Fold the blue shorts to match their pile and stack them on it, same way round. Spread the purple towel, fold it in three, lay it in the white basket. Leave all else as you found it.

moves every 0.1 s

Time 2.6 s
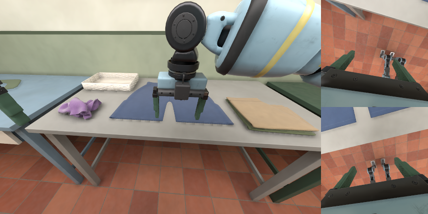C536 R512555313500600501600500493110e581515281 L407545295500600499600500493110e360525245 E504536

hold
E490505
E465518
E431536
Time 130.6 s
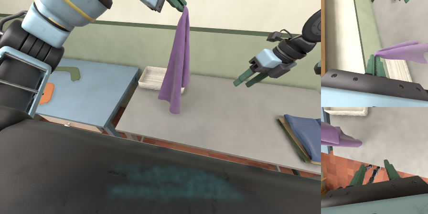C552 R579571333474595517596523518054e628550263 L517520364571555544454583470003e417533321 E512552

R501503500502493505500 L500497495501514500500
R500503500503492505500 L500497495501514500500
R500503500503492505500 L500498494500514499500
R500503500503492505500 L499498494500514499500
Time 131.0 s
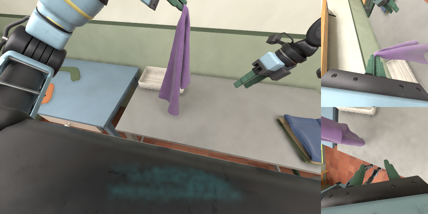C552 R579572333465592517591530530054e629553260 L517519361579554528450584480003e417536321 E512552

R501503500502493505500 L499497495501514500500
R501503500502493505497 L499497495501513500500
R501503500503493504497 L499497495500513500500
R500503499503493504500 L499498495500513500500
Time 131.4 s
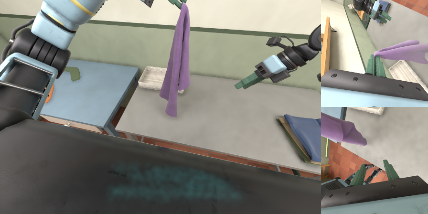C552 R580573332457589516585534541051e630555258 L516518359583554512447584491003e419537322 E512552

R500502499502493504500 L499498495500512499500
R501502500502493504500 L499498495501511499500
R500502500502494504500 L499498495501511500500
R500502500502494504500 L499497496500510500500e506496501
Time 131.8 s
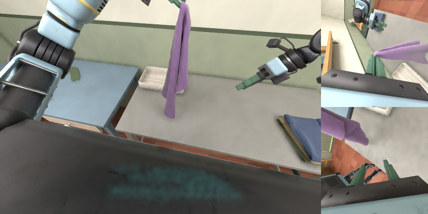C552 R580574332450585514578538550051e631557257 L516517357585553498447585501003e422538322 E512552

R501502499502495504500 L499497496500510500500e505496500
R501502499502495503500 L498498496501509500500
R500501500501495503500 L498498496501508499500
R500502500501496503500 L499499497500507500500
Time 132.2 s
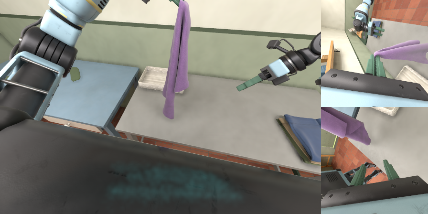C552 R580575332445582512572540557051e630559257 L515516356584552488448585508003e424537323 E512552

L500500499500505500500
hold
hold
L499500500
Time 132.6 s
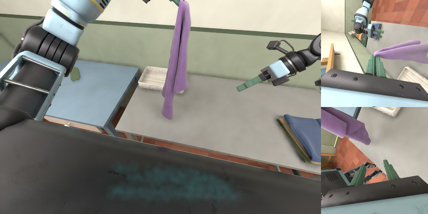C552 R580575332444582512571541557051e631559257 L515516355584552485448585509003e426536323 E512552

hold
hold
hold
hold
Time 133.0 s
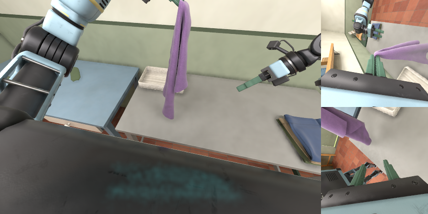C552 R580575332444582512571540557051e631559257 L515516355584552485448585509003e426536323 E512552

hold
hold
hold
hold
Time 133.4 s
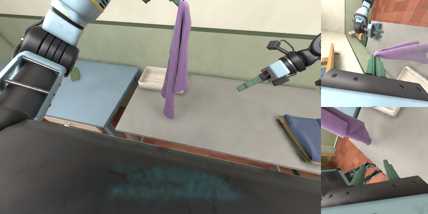C552 R580575332444582512571540557051e631559257 L515516355584552485448585509003e426536323 E512552

hold
hold
hold
hold
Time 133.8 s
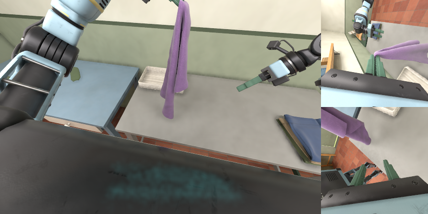C552 R580575332444582512571540557051e631559257 L515516355584552485448585509003e426536323 E512552

hold
hold
hold
hold
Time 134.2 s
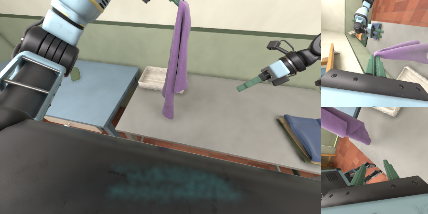C552 R580575332444582512571540557051e631559257 L515516355584552485448585509003e426536323 E512552

hold
hold
hold
hold
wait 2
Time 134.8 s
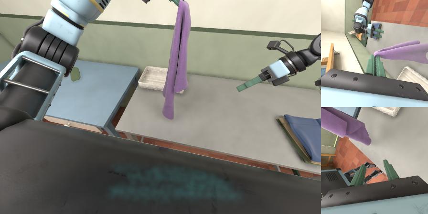C552 R580575332444582512571540557051e631559257 L515516355584552485448585509003e426536323 E512552

hold
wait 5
R496500500501497502500 L500500498500502500500
R491500500503494504500 L499500497500503500500
R488500500504493506500e498503501 L499500496500504500500
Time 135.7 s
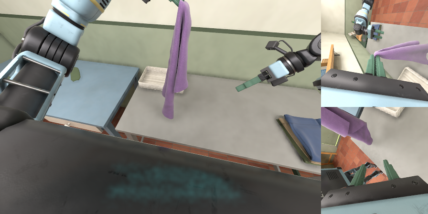C552 R578575332441580511567541561051e630560257 L515516355583553483449585510003e426536323 E512552

R487500500504492506500e498503502 L499500496500506500500
R487500501504491507500 L499500495501507500500
R486502500504491507500 L499502494500506500500
R485499500505491508500 L499500494500506500500
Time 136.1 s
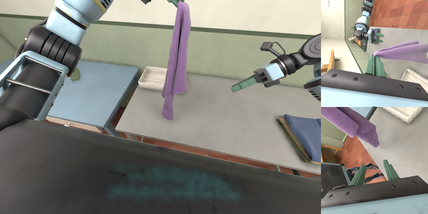C552 R573575332433574508556543570051e629563258 L515517353582553477450585514003e428536323 E512552

R484500500505490508503 L498501493500507500500
R484501500505489509500 L498501493500508500500
R483500500505489509500 L498501494501508500500
R482500500505489509500 L498500493501508500500
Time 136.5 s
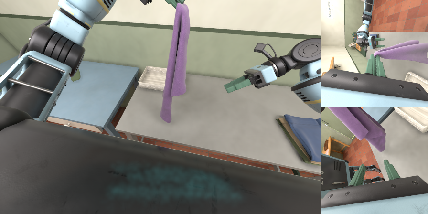C552 R565575332423563501536543582054e626567261 L514517350579553467452585520003e430536323 E512552

R482499500506488509500 L498500493500508500500
R482500500506488510500 L498501493500508500500
R482500500506488510500 L498501493500509500500
R482500499506488509500 L498501493500509501500
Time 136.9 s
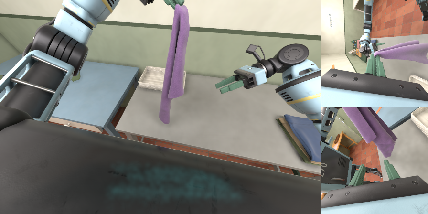C552 R558575332416553493517540590054e620572266 L513517347575552459454585525003e433536324 E512552

R482500499506488509503 L498501492500508501500
R483500499505488510500 L498501493500508500500
R482500499505488510500 L498501493500509500500
R483500500506488509500 L498501493501509500500
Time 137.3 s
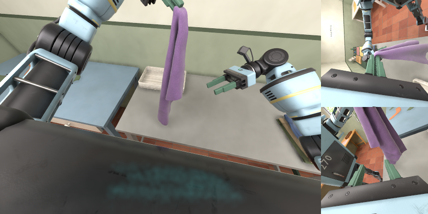C552 R551575332411542481495533594057e613576271 L512518344569553450457585531003e437535324 E512552

R484500499506488509500 L498500493501508500500
R484500499506489509500 L498500493500508500500
R484501499505489509500 L498501493500508500500
R485501499505489509500e483501512 L497501494500507500500
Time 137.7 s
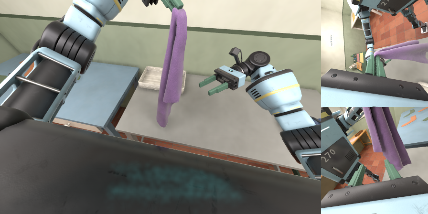C552 R543575332411530466472521594057e605578277 L511518341561553441462585537003e440534323 E512552

R486500499505490508503 L497501495500507500500
R487500499505490508500 L498500495500507500500
R487500499504491507500 L499500494500507500500e504495499
R488500499504491507500 L498500495500506500500e501494499
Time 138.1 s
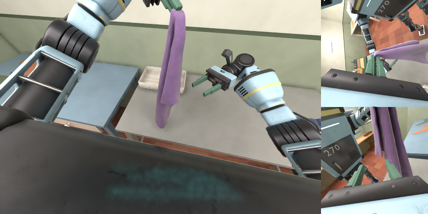C552 R537576331414523455456510589060e597578281 L510518338555553435466585540003e442533323 E512552

R489500499504492506500 L497501496500505500500e500495499
R490500500504493505500 L498501496501505500500e500494499
R492500499503494505500 L499501496501504500500e499493499
R495501499 L500500498500503500500e499495499
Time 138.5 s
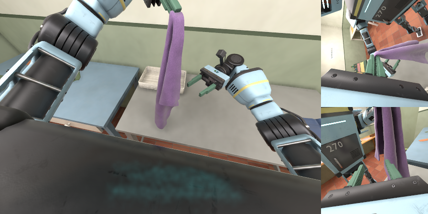C552 R532576331417518446446501584060e591578285 L510519336550553432468584543003e442530323 E512552

R499500500501499501500
hold
R500499500500500500500
hold
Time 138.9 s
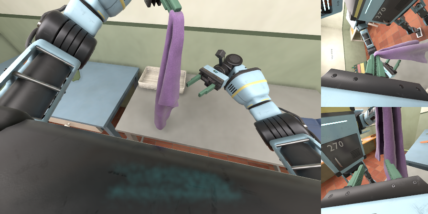C552 R532575331418518446445500583060e590578285 L510518336549553431469585543003e442529322 E512552

hold
hold
hold
hold
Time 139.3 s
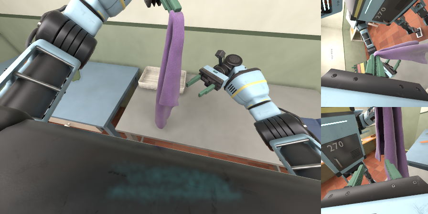C552 R532576331418517446445500584060e590578285 L510519336549553431469585543003e442529322 E512552

hold
hold
hold
hold
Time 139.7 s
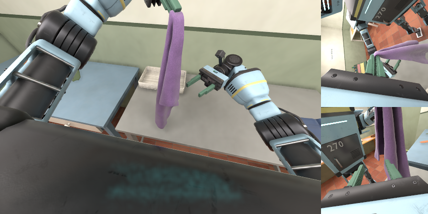C552 R532576331418517446445500584060e590578285 L510519336549553431469585543003e442529322 E512552

hold
hold
hold
hold
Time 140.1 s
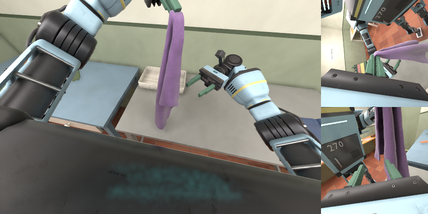C552 R532576331418517446445500584060e590578285 L510519336549553431469585543003e442529322 E512552

hold
hold
hold
hold
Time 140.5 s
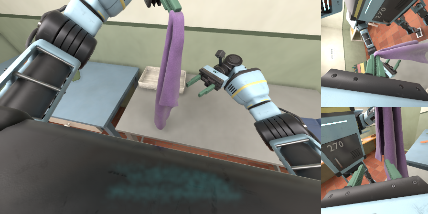C552 R532576331418517446445500584060e590578285 L510519336549553431469585543003e442529322 E512552

hold
hold
hold
hold
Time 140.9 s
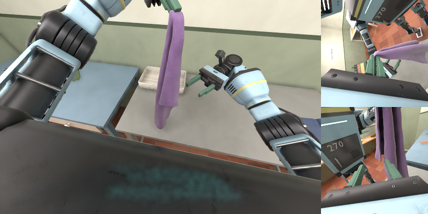C552 R532576331418517446445500584060e590578285 L510519336549553431469585543003e442529322 E512552

hold
hold
hold
hold
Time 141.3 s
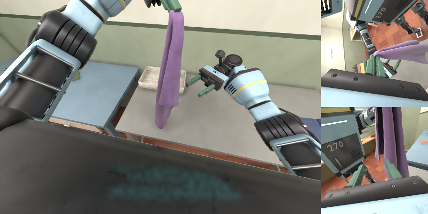C552 R532576331418517446445500584060e590578285 L510519336549553431469585543003e442529322 E512552

hold
R496501497500500500493
R491503495500500500484
R487504493
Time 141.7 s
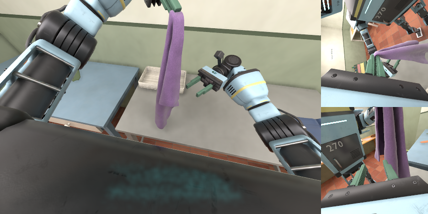C552 R531576330418517446445500583049e590579284 L510519336549553431469585543003e442529322 E512552

R485504491500500500496
R484504490
R484504489
R483504489
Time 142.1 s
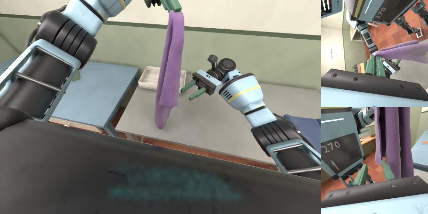C552 R523578325418518446445500583040e590584282 L510519336549553431469585543003e442529322 E512552

R483504489
R484504490
R485503491
R487502491
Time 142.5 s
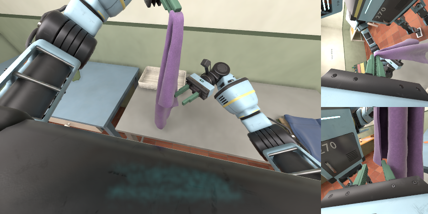C552 R516580321418518446445500583040e589588280 L510519336549553431469585543003e442529322 E512552

R490502492
R494502496
R498500499e502497500
hold
